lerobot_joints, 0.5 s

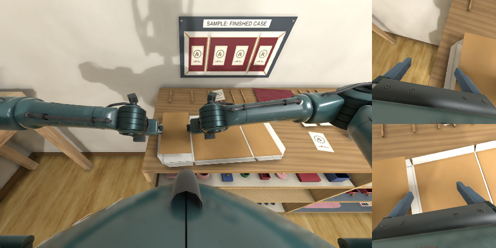R joints 82 29 -100 118 45 -87 89, 456 -77 72, 54 -6 -84, 5 -99 11, 108. L joints 84 42 -102 126 45 -88 93, 441 159 77, 52 15 -84, 8 -99 -12, 108. Torso joints 421. Base. Head 0 48. Camera 108 1 487, 67 0 -74, 0 -100 0
{"right_j1.pos": 82.2, "right_j2.pos": 28.6, "right_j3.pos": -99.6, "right_j4.pos": 118.0, "right_j5.pos": 44.8, "right_j6.pos": -87.1, "right_j7.pos": 89.5, "right_grip.pos": 98, "left_j1.pos": 84.4, "left_j2.pos": 41.6, "left_j3.pos": -101.9, "left_j4.pos": 126.4, "left_j5.pos": 45.0, "left_j6.pos": -88.1, "left_j7.pos": 92.6, "left_grip.pos": 98, "t1.pos": 420.9, "forward.pos": 0.0, "left.pos": 0.0, "turn_left.pos": 0.0, "pan.pos": 0.0, "tilt.pos": 48.0}

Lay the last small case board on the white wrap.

{"right_j1.pos": 81.4, "right_j2.pos": 29.1, "right_j3.pos": -99.9, "right_j4.pos": 118.4, "right_j5.pos": 43.6, "right_j6.pos": -85.2, "right_j7.pos": 89.0, "right_grip.pos": 100, "left_j1.pos": 83.4, "left_j2.pos": 40.9, "left_j3.pos": -102.3, "left_j4.pos": 126.4, "left_j5.pos": 43.3, "left_j6.pos": -88.1, "left_j7.pos": 94.0, "left_grip.pos": 100, "t1.pos": 420.9, "forward.pos": 0.0, "left.pos": -0.4, "turn_left.pos": 0.0, "pan.pos": -0.1, "tilt.pos": 47.9}
